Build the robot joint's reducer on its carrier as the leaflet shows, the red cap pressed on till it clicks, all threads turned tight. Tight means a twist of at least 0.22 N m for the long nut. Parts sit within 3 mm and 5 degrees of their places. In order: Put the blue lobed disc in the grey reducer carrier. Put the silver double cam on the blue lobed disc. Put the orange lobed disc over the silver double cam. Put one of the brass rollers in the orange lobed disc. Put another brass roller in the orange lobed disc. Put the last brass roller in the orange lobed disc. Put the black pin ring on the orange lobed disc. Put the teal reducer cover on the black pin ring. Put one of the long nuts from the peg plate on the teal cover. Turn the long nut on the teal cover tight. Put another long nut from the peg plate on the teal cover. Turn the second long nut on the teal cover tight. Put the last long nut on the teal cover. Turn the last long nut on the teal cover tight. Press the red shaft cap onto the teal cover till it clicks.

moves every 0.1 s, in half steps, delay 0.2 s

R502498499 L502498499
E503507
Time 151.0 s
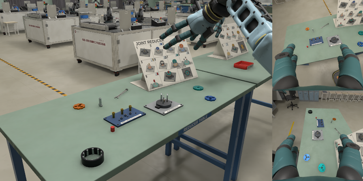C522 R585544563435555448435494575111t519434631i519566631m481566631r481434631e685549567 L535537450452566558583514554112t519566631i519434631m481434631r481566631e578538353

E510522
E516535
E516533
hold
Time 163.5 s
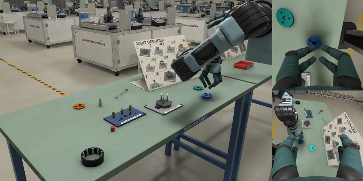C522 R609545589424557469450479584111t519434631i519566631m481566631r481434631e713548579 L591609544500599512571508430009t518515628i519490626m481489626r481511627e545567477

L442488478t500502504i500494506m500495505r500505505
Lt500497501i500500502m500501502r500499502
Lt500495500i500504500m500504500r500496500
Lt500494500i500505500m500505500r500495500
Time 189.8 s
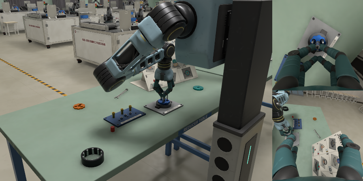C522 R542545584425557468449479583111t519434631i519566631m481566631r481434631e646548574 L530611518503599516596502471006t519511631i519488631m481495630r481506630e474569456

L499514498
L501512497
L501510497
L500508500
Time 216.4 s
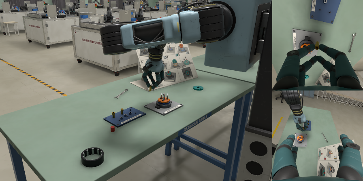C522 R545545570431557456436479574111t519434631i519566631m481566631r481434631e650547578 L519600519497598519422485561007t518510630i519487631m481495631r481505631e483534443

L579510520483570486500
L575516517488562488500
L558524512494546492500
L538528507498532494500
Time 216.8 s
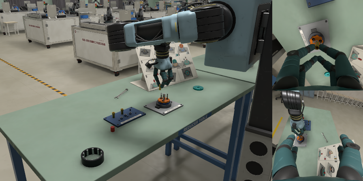C522 R545545570431558456436479574111t519434631i519566631m481566631r481434631e650547578 L532601523509599506454498589007t518510630i519487631m481495631r481505631e487534455

L519524503
L508512499
L501504497502502499500
hold
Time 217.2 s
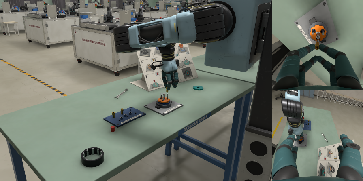C522 R545545570431557456436479574111t519434631i519566631m481566631r481434631e650547578 L540605525514599500476503597007t518510630i519487631m481495631r481505631e491537461

hold
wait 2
Lt500486494i500525487
hold
hold
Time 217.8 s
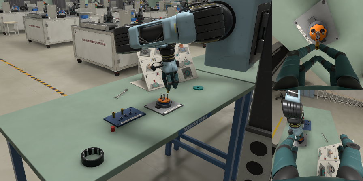C522 R545545570431557456436479574111t519434631i519566631m481566631r481434631e650547578 L540605525514599501476502597007t518510630i519487631m481495631r481505631e491538461

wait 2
L501500497
L501500497498498501500
L501502497
L501506497
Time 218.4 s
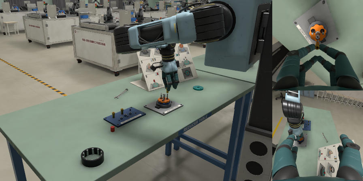C522 R545545570431557456436479574111t519434631i519566631m481566631r481434631e650547578 L540605525514599501476502597007t518510630i519488630m481495631r481505631e491538461

L501508497
L501512497
L501512497
L501514497
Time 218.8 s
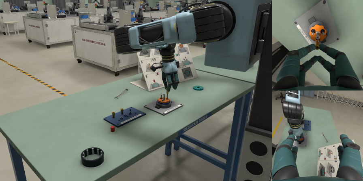C522 R545545570431557456436479574111t519434631i519566631m481566631r481434631e650547578 L540606525514599500476503597007t518510630i519488630m481495631r481505631e491538462

L501514497
L501514497
L499514498
L499514498
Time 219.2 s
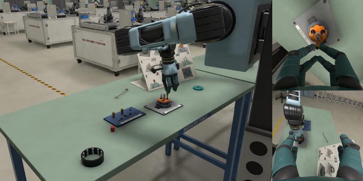C522 R545545570431557456436479574111t519434631i519566631m481566631r481434631e650547578 L540608525514599500476503597007t518510630i519488630m481495631r481505631e492539462

L501514497
L501514497
L500514496
L500514496
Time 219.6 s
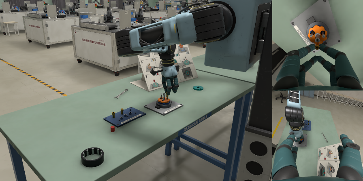C522 R545545570431557456436479574111t519434631i519566631m481566631r481434631e650547578 L540611525514599500476503597007t518510630i519488630m481495631r481505631e492540462

L499514498
L499512498
L501512497
L501512497
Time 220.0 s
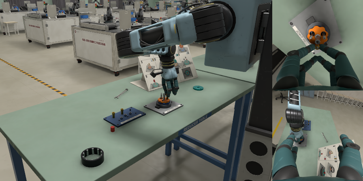C522 R545545570431557456436479574111t519434631i519566631m481566631r481434631e650547578 L540614525514599500476503597007t518510630i519488630m481495631r481505631e493542462

L501512497
L499510498
hold
hold
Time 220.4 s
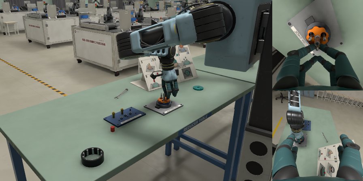C522 R545545570431557456436479574111t519434631i519566631m481566631r481434631e650547578 L540616525514599500476503597007t518510630i519488630m481495631r481505631e493543462

hold
Lt500493497i500513494m500513493r500487493
Lt500499500i500499500m500501500r500501500
Lt500502500i500498500m500498500r500502500
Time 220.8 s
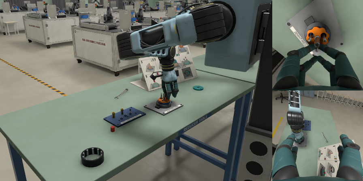C522 R545545570431557456436479574111t519434631i519566631m481566631r481434631e650547578 L540617525514599500476503597007t518510630i519488630m481495631r481505631e493543462

Lt500504500i500497500m500496500r500504500
Lt500507500i500495500m500490500r500509500
Lt500508501i500494500
Lt500508501i500498500m500493500
